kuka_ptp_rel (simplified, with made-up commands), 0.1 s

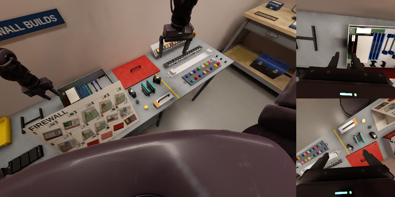R joints 135 27 -132 89 -74 39 142, 536 -202 339, 0 0 -100, 0 100 0, 110. L joints 100 57 -121 62 -72 15 -59, 527 507 134, 0 0 -100, 43 -90 0, 41. Torso joints 814. Base. Camera 122 -10 667, 48 -8 -87, -17 -99 0

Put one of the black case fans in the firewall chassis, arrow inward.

R: PTP_REL {A1 0.09, A2 0.08, A3 0.06, A4 0.18, A5 -0.03, A6 -0.05, A7 0.09}
L: PTP_REL {A1 0.07, A2 0.15, A3 0.02, A4 0.19, A5 -0.01, A6 -0.08, A7 0.02}
SET_base({forward -1.5, left 0.2, turn_left 0.19})
